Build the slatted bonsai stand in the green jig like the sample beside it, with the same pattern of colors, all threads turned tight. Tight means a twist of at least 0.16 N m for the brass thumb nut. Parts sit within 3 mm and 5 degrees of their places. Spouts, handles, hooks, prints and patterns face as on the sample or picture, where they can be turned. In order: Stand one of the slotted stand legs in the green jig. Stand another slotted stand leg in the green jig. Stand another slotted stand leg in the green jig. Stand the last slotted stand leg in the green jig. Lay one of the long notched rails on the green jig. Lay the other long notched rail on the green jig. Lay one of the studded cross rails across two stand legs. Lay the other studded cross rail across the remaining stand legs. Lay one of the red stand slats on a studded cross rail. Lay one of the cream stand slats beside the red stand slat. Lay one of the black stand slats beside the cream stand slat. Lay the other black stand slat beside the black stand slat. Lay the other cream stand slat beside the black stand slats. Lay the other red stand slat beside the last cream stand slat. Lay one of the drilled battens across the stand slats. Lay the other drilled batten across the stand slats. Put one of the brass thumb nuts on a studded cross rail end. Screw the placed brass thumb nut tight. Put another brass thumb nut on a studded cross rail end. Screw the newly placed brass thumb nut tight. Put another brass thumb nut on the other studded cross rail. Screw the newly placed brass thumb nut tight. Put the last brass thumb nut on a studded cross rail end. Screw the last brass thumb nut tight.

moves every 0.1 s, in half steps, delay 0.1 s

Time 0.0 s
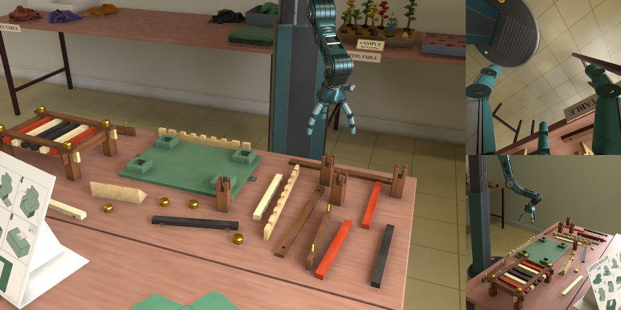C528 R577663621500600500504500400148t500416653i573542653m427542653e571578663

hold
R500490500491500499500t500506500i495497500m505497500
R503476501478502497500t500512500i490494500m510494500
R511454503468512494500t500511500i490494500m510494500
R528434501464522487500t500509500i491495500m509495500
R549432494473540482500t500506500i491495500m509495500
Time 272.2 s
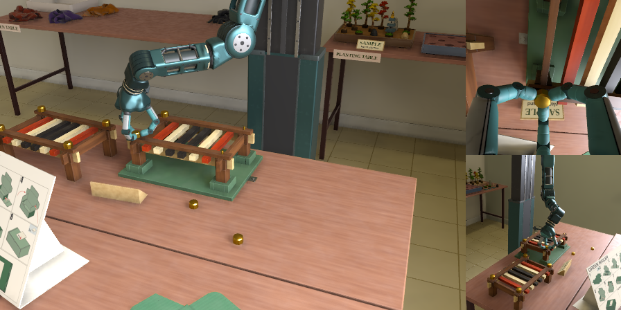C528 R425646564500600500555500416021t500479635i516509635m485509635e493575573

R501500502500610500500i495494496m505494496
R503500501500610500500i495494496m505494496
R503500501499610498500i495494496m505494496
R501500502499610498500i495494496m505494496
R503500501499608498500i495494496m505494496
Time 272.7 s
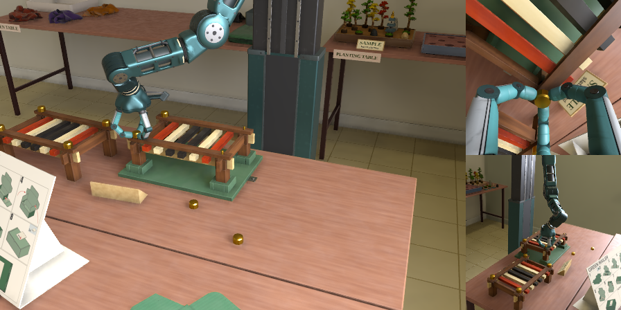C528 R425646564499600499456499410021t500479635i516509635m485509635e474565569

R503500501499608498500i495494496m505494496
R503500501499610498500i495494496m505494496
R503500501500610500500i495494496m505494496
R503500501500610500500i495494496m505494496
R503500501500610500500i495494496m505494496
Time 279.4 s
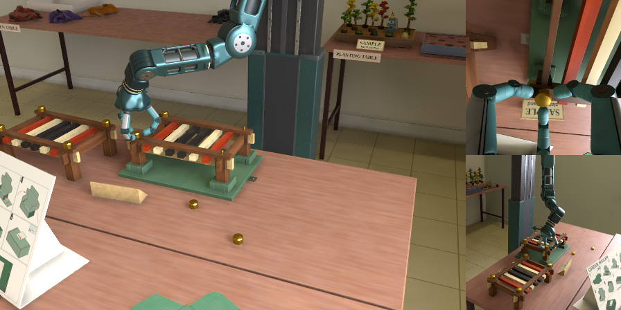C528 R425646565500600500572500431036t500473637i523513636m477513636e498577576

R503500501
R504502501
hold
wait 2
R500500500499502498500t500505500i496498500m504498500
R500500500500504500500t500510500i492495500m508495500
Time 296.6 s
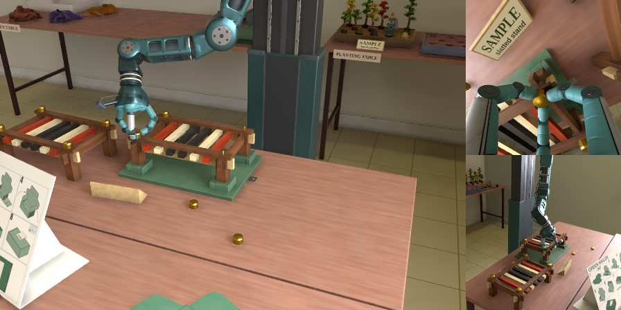C528 R424646565501600501515499599020t500479637i512507636m483510637e491575584

R505502496499608503500t500522483i477487478
R506502492499604503500
R503502491499578503500t500526479i481489482m525486476
R502502493501550504500
R501502496501536502500
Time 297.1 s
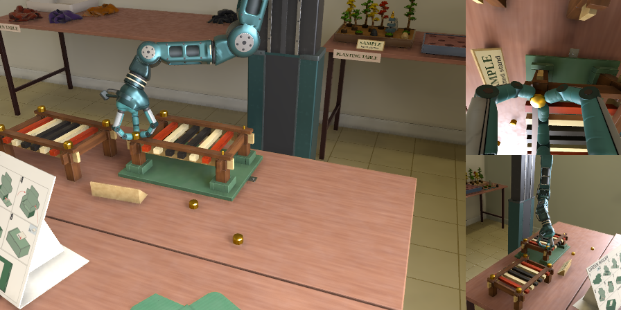C528 R425646565501600499577500564020t500476638i510506635m484509636e502579583

R500502494501534502500
R498502494501534502500
R500502494499534503500i482489483m524485477
R500500494499532504500i483489483m524484476
R498500494501520502500i483489483m524484476
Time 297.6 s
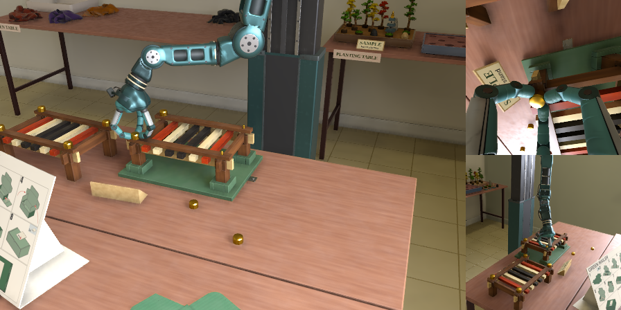C528 R425646565500600499593500537020t500475639i509505634m484509637e506579582

R497502497501508502500t500526478i483489484m523484476
R497502497i484489485m523484477
Ri484489485m523484477
R499500498500500500500t500527477i484488485m523483476
Ri484488485m523483476
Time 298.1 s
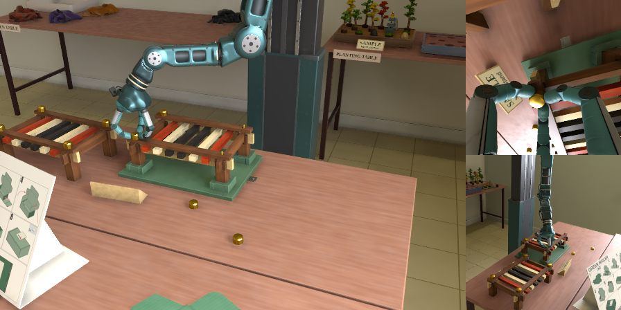C528 R425646565500600499593500536020t500475639i509505634m484509637e506579582

Ri485488486m523483477
Ri485488486m522483477
Rt500524481i487490489m521486481
Rt500511493i494495496m509493493
Rt500499500i499500500m500500501
Ri501501500m499501500
Rt500498500i502501500m498501500
Rt500498500i502501500m497501500
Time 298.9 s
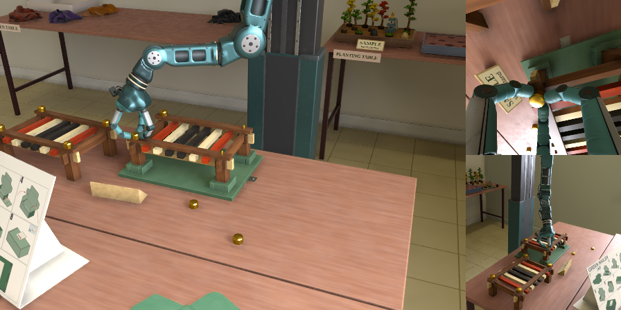C528 R426646565501600499594500535022t500474639i510506635m483510637e506579582

Rt500496499i504502500m496502500
Rt500495498i511507500m494503499
Rt500499498i513508500
Rt500503499i509505501
Ri503502501m499500500
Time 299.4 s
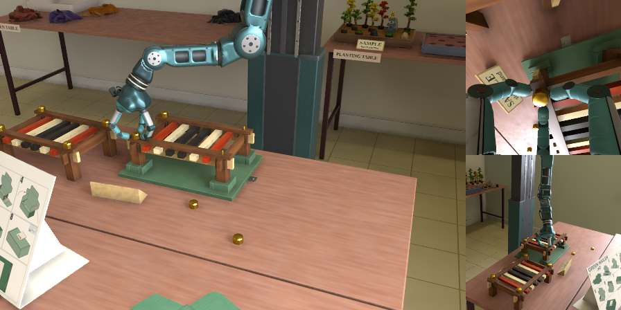C528 R425646565501600499594500535037t500469637i521512635m478513636e506579582

Ri499500501
hold
hold
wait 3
R499474498i501500500m499500500
R501452496502492499500
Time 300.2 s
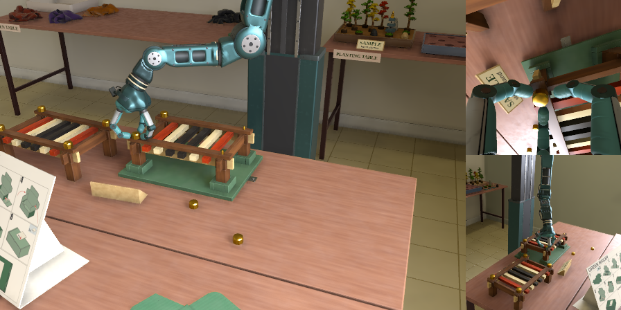C528 R425646565500600499594500535037t500473637i523513636m477513636e506579582

R509460491502464499500
R516480484500438500500
R517490482498426501500
R516494480500422500500
R516498480500422500500
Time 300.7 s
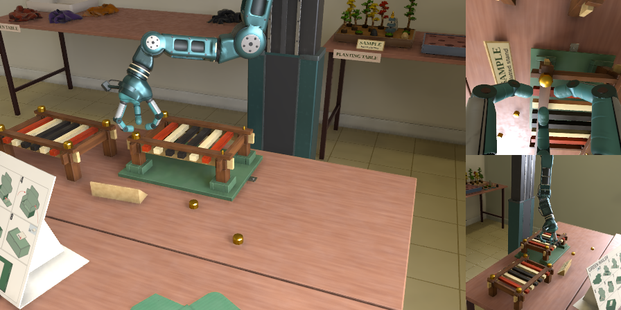C528 R429638561500600500562500578038t500473637i524514636m476514636e506579582

R516500480500422500500
R517500482500422500500
R517500482499422503500
R519500481497424505500
R519500481499424509500
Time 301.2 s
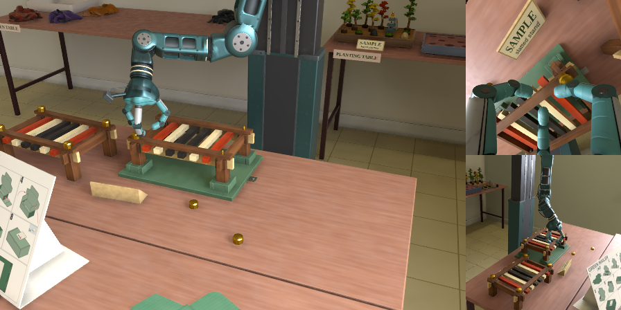C528 R433638556498600500501500600038t500473637i524514636m476514636e501578582

R519500481499426517500
R518500484497428524500
R520500485499428530500
R520500483501430534500
R520502483503432533500
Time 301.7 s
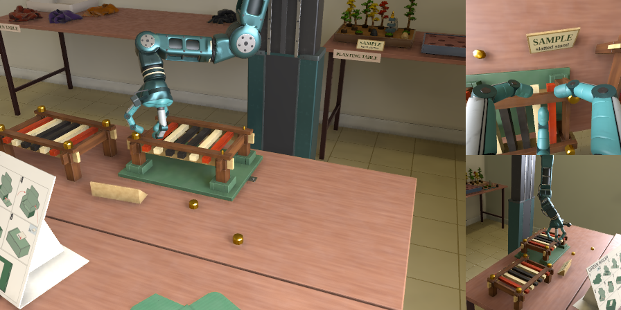C528 R438638551479598492437493577038t500473637i524514636m476514636e503579581

R518502484506430532500
R517500482512430530500
R519500481517430526500
R519500481520428523500
R518502479523428520500
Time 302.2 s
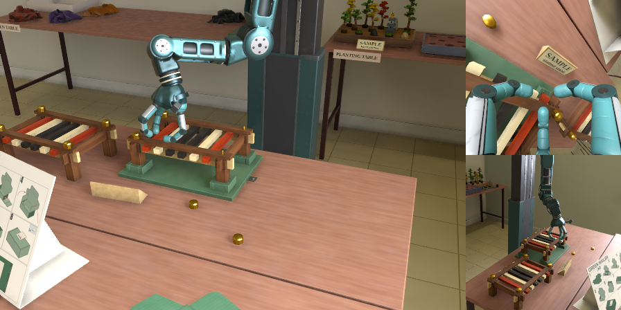C528 R443638545462590480408464514038t500473637i524514636m476514636e511580581

R518500479525430519500
R516500480525430517500
R517500482527430516500
R517500482524434515500
R511500488515460508500
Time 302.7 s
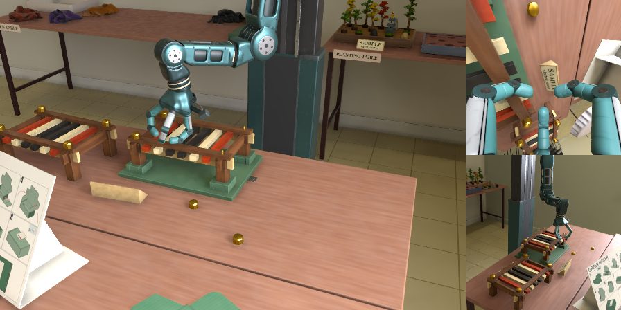C528 R448638540461589476428455448038t500473637i524514636m476514636e514580580

R505500496505486503500
R500500500
hold
hold
hold
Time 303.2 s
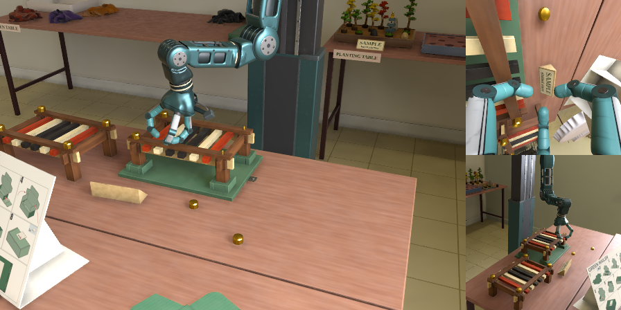C528 R449638539462589476432455442038t500473637i524514636m476514636e514580580

hold
R499498498
hold
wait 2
R506500494513470506500
R514500485523440513500
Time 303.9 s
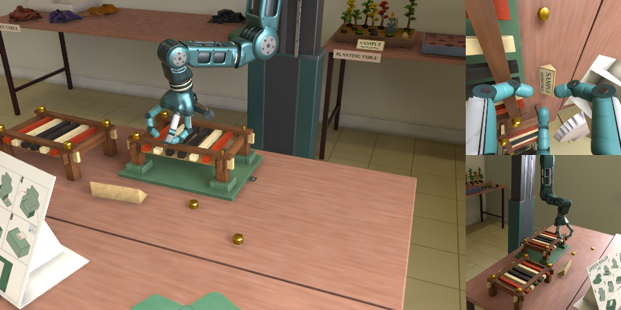C528 R449638539462589476434455440038t500473637i524514636m476514636e514580579

R518500479528430514500
R520500478527430512500
R518500479528428509500
R516500480530428507500
R516500480530430503500
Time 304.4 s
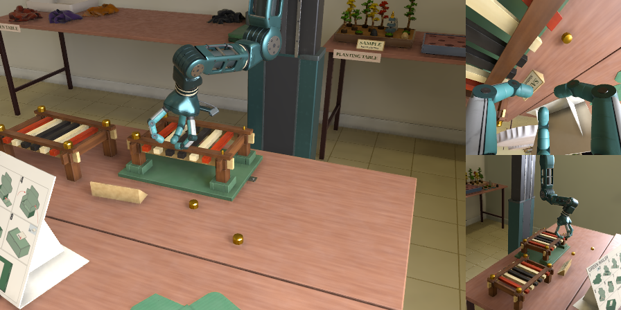C528 R454638533470592476499475403038t500473637i524514636m476514636e516580579

R516500480530430496500
R515500480531430492500
R515498480532430487500
R515498480529430486500
R515500480525428485500
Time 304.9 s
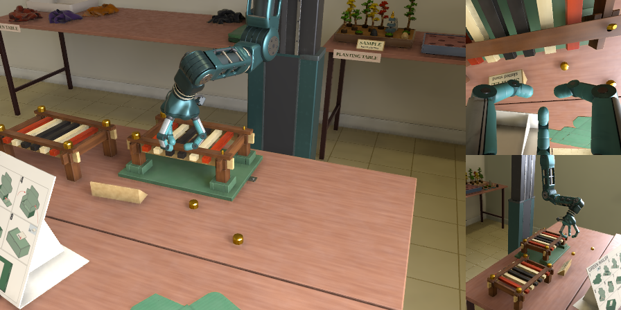C528 R459638528489599490560499420038t500473637i524514636m476514636e514580574

R516500480519428487500
R517500482514426491500
R519502481509424495500
R519506481505422496500
R519512481501422497500
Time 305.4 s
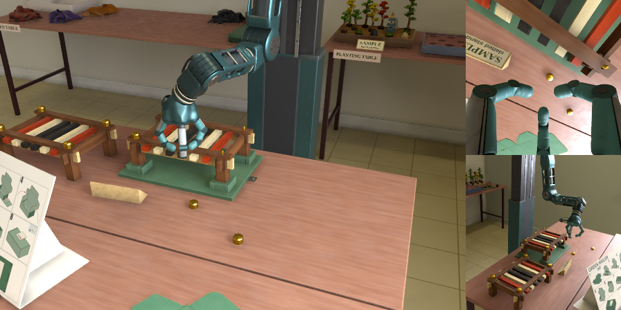C528 R463638523499600500596500471038t500473637i524514636m476514636e515580574

R517524482500424500500
R517546482498424501500
R518566484498428501500
R513580487498448501500
R508584493498470501500
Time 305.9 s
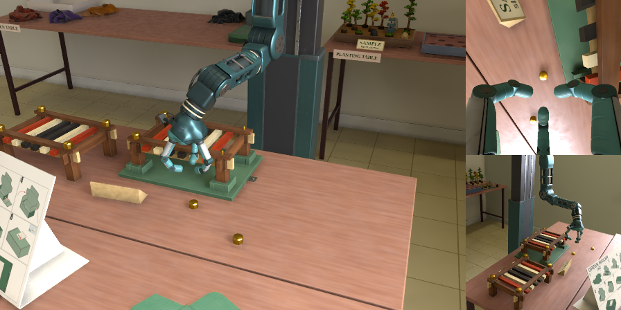C528 R468652518500600500591500542038t500473637i524514636m476514636e519581580

R503570497499486498500
R500550500
R500526500498500501500
hold
hold
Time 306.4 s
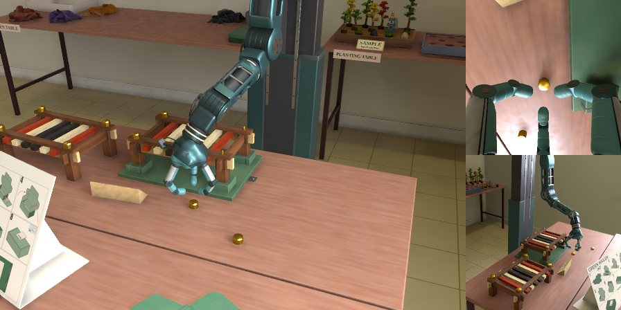C528 R469664518500600500588500548038t500473637i524514636m476514636e517580577

hold
R500518500
R500536500
R500544500
R500546500
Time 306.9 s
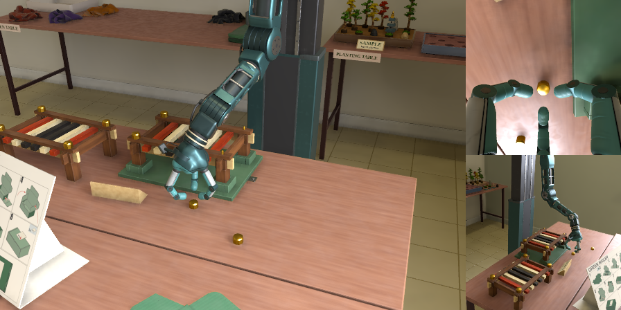C528 R469669518500600500588500548038t500473637i524514636m476514636e516580576

R500536500
R500524500
R500512500
R500504500
hold
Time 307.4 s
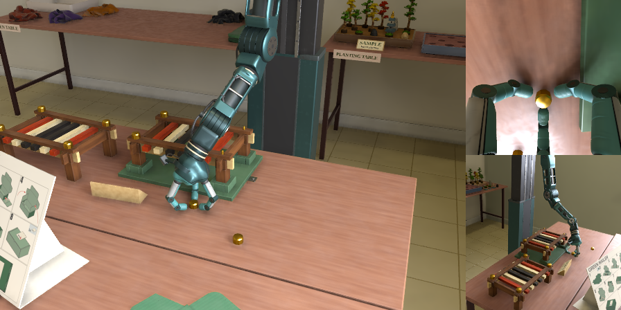C528 R469676518500600500588500548038t500473637i524514636m476514636e513579571

hold
Rt500505499i495497500m504497500
Ri491495500m509495500
Ri494497500m506497500
Rt500503500i496498500m504498500
Ri499500500m501500500
Rt500503500
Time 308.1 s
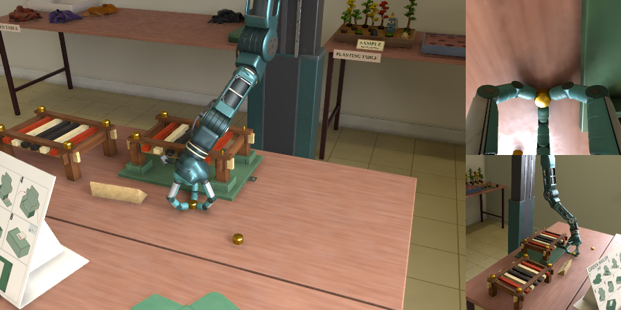C528 R469676518500600500588500548025t500478636i517510636m483510636e513579571

Rt500500499i498499498m502499498
Rt500501498i494497497m506497497
Rt500503497i492495495m508495495
hold
hold
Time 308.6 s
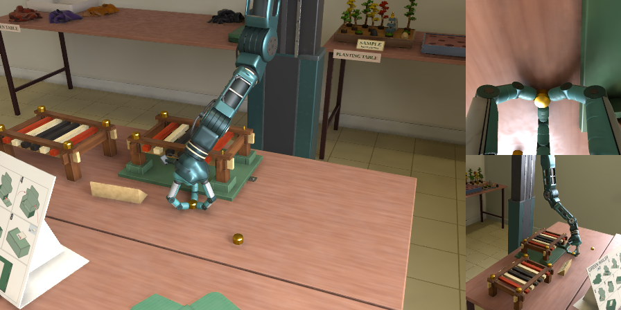C528 R469676518500600500588500548021t500479635i515509635m484509635e513579571

Rt500504498
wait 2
R500478500
R500452500
R501424497
R503402495500498500500
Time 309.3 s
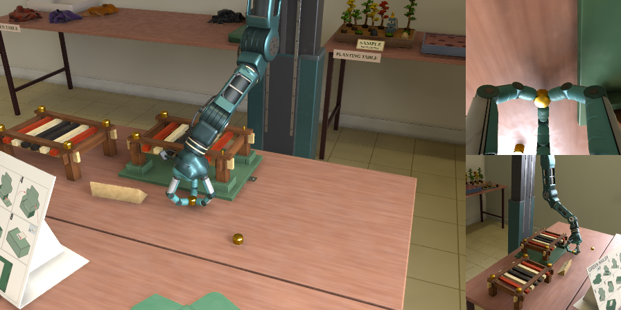C528 R469671518500600500588500548021t500479635i515509635m484509635e515580574

R503392491502494499500
R504394482502488499500
R506408462500480500500
R509428444500472500500
R511460437502468499500
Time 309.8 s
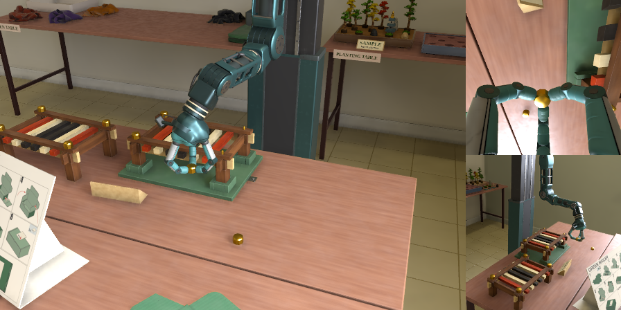C528 R470644513500600500583501556021t500479635i515509635m484509635e518581580

R512488441500470500500
R510500454499478498500
R507500470499484498500
R503498484
R501500496
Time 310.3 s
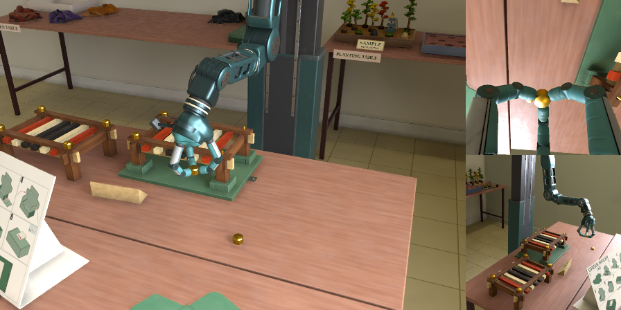C528 R473639499500600500567500574021t500479635i515509635m484509635e514579571

hold
hold
B499500500
B492500500
B479500500
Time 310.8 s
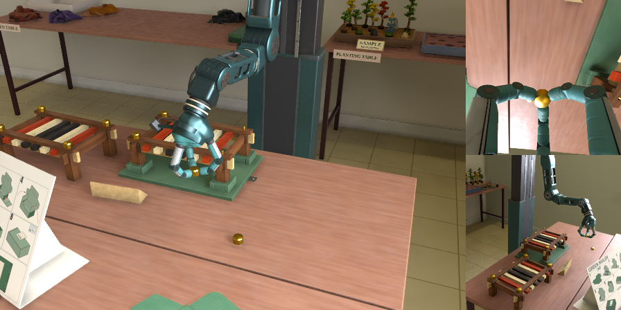C528 R473639499500600500567500574021t500479635i515509635m484509635e514579571

B464500500
B452500501
R504492511498498501500 B444500501
Ri495496497m506495496 B442500501
Ri495496497m506495496 B445500500
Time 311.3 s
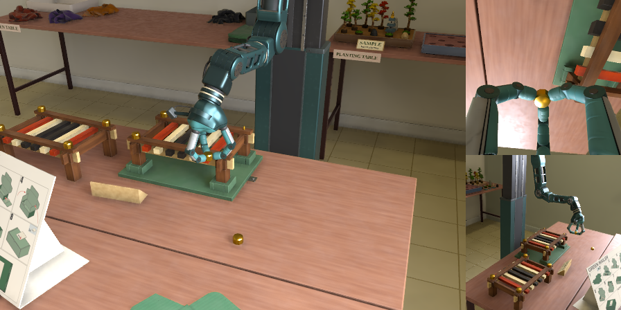C528 R483639525500600500566500575021t500479635i515509635m484509635e524579596

Ri495496497m506495496 B453500500
Ri495496496m506495496 B464500500
Ri495496496m506495496 B478500500
Ri495496496m506495496
Ri495496497m506495496
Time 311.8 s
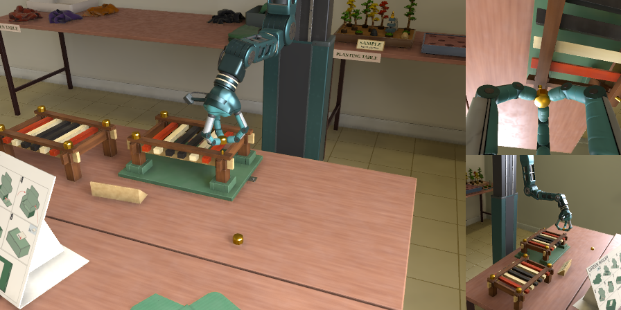C528 R489639541500600499566501575021t500479635i515509635m484509635e530579612

Ri495496497m506495496
Ri495496497m506495496
Ri495496497m506495496
Ri495496497m506495496
Ri495496496m506495496
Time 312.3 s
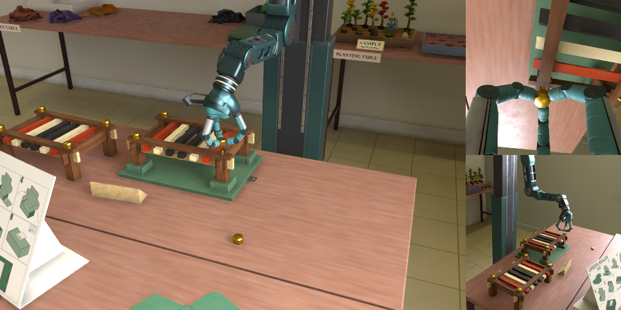C528 R488639539500600500566500575021t500479635i515509635m484509635e530579611

Ri495496496m506495496
Ri495495497m506495496
Ri495496497m506495496
R500504500i495495497m506494496
R499514498i495495496m506494496
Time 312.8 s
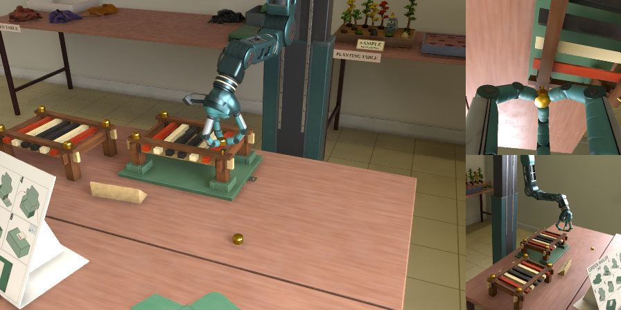C528 R488640539500600500566500575021t500479635i515509636m484509636e530579611

R499522496i495495496m505494496
R499514496i495495496m505494495
Ri495495497m505494496
R500500500i495495497m505494496
Ri495495497m505494496
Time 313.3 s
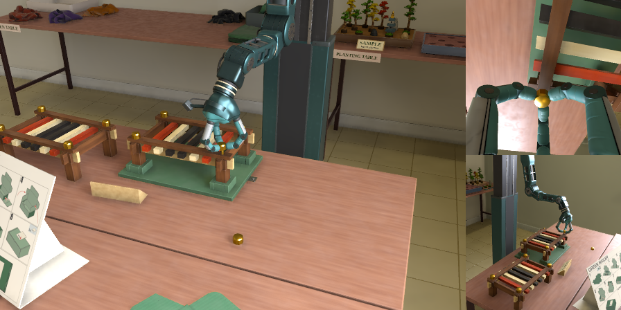C528 R488643539500600500566500575021t500479635i515509636m484509636e530579611

Ri495495496m505494496
Ri495495496m505494496
R500500500i495495496m505494496
R503502501i495495497m505494496
R503504503i495495497m505494496
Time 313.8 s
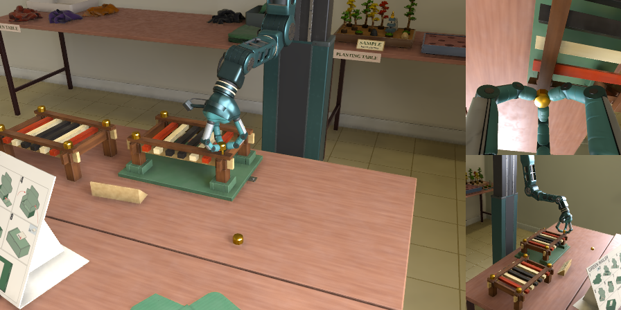C528 R488643539500600500566500575021t500479635i515509636m484509636e530579611

R501506502i495495497m505494496
R500506500i495495496m505494496
R500506500i495495496m505494496
R500508500i495495496m505494496
R500508500i495495497m505494496
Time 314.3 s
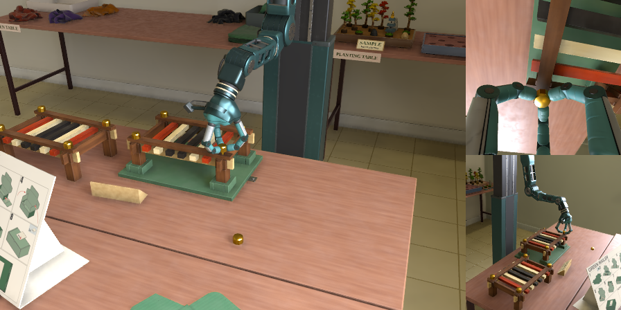C528 R489645539500600500566500575021t500479635i515509636m484509636e530579611

R500506500i495495497m505494496
R500506500i495495497m505494496
R500504500i495495496m505494496
Ri495495496m505494496
Ri495495496m505494496
Ri495495496m505494496
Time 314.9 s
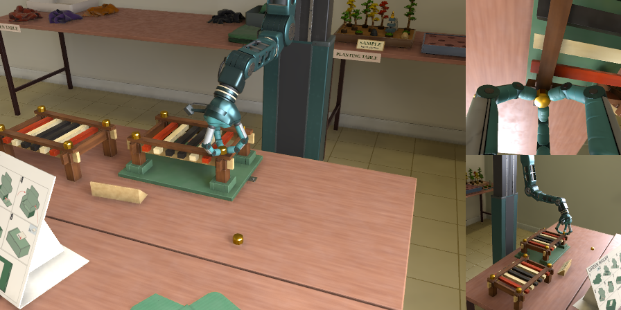C528 R489646539500600500566500575021t500479635i515509636m484509636e530579611

R500500500500502500500i495495496m505494496
R500502500500528500500i495495496m505494496
R500502500502564499500i495495497m505494496
R500502500502588499500i496495497m505494496
R500502500501600502500i496495497m505494496
R500502500501604502500i496495497m505494496
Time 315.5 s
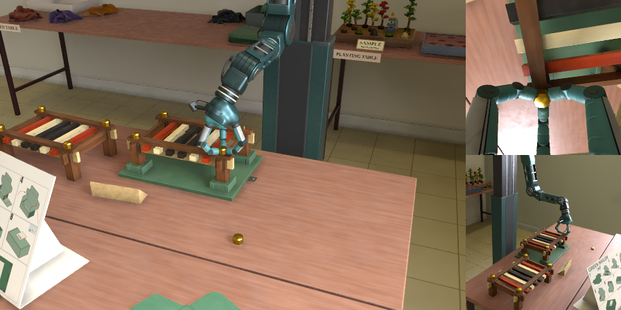C528 R489646539501600500590499543021t500479635i515509636m484509635e529578607

R498500501500606500500i496495497m505494496
R498500501500606500500i496495497m505494496
R498500501502606499500i496495497m506493496
R499500503502606499500i496495497m506493496
R499500503500606500500i496495497m506493496
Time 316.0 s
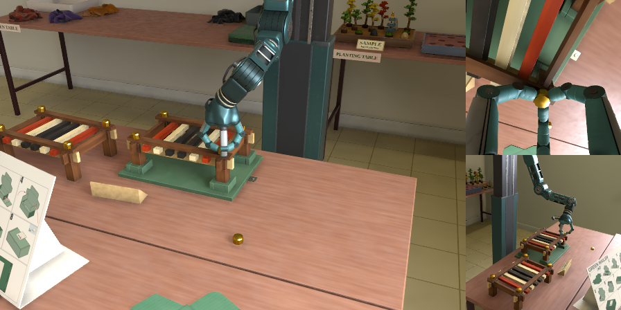C528 R489646539500600500585500448021t500479635i515509636m484509635e525573590

R499500503500606500500i496495496m506493495
R499500503499606498500i496495496m506493495
R501500502499606498500i496495496m505493495
R501500502499606498500i496495497m505493496
R501500502499606498500i496495497m505493496
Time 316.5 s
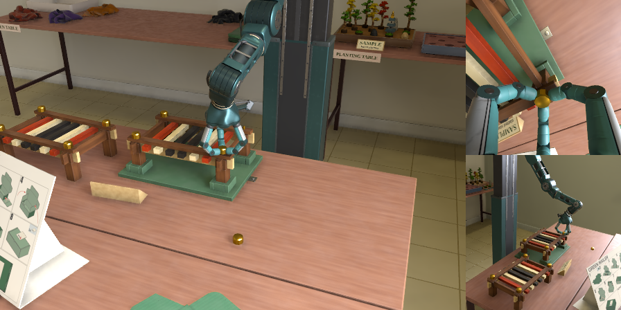C528 R489646539499600500503500400021t500480635i515509635m484509635e515563577

R501500502499606498500i496495497m505493496
R501500502499608498500i495495497m505493496
R501500502497608499500i495495497m505493496
R501500502497606499500i495495497m505493496
R501500502497606499500i495495496m505493495
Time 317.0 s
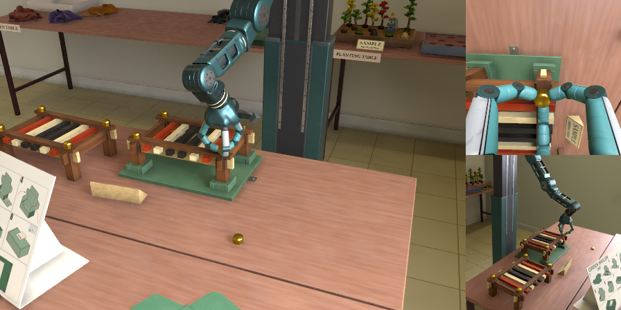C528 R488646539499600501418500443021t500480635i515509636m484509636e507561579

R502502499498606501500i495495496m505493495
R502500499496606501500i495495496m505494495
R502500499496608501500i495495497m505494496
R502500499496608501500i495495497m505494496
R502500499496608501500i495495497m505494496
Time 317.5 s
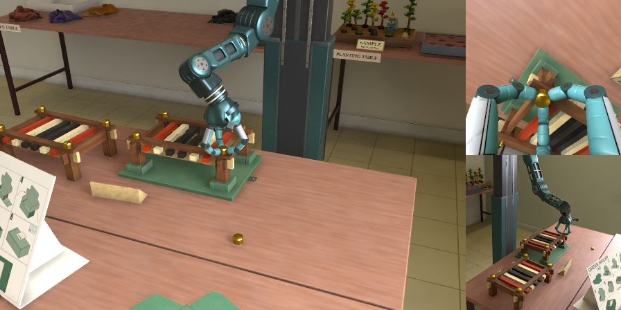C528 R488646539500600502412499547021t500479635i516509636m484509635e515573598

R502500499496608501500i495495497m505494496
R501500497496606501500i495495496m505494496
R499500498499606503500i495495496m505494496
R499500498499604503500i495495497m505493496
R501498497497598503500i496495497m505493496
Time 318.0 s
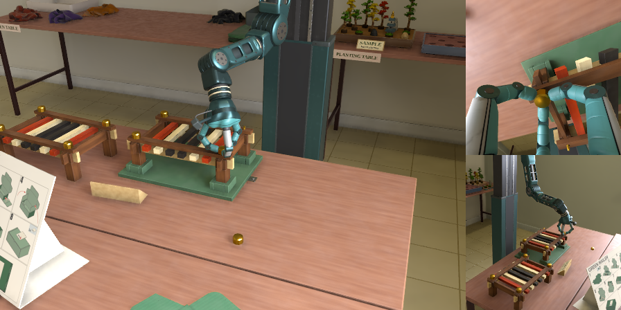C528 R489646540501600502490498600021t500479635i515509635m484509635e526579609

R501498497497586503500i496495497m505493496
R499498498497552503500i496495497m505493496
Ri496495497m505493496
Ri496495497m505493496
Ri496495497m505493496
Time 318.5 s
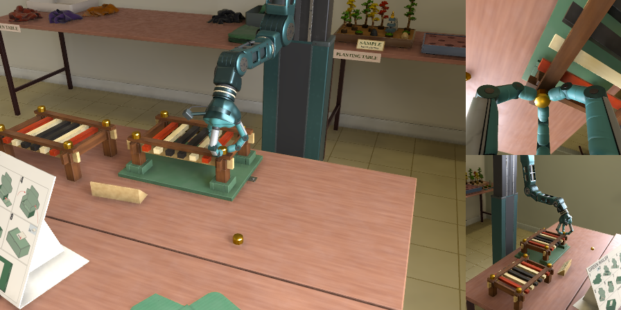C528 R489646539500600500540500592021t500479635i515509635m484509635e529579612

R499500498t500503499i497496498m504495497
R499500498500498500500t500501499i499499499m501498499
R500500500500496500500t500499500i501500500m499500500
R500500500500494500500t500498500m499501500
R500500500500488500500t500498500i502501500m498501500
R500500500500460500500t500498500i502501500m498501500
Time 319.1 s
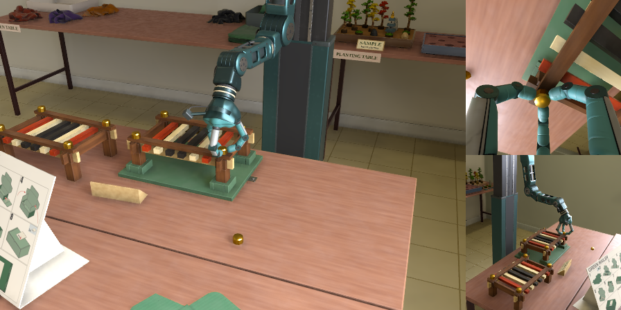C528 R489646539500600500536500593025t500478635i517510636m483510636e529579612

R500500500500430500500t500496500i506503500m495503500
R500500500499412498500
R500500500499402498500t500498501
R497498499500396500500m498501501
R497498497500394500500
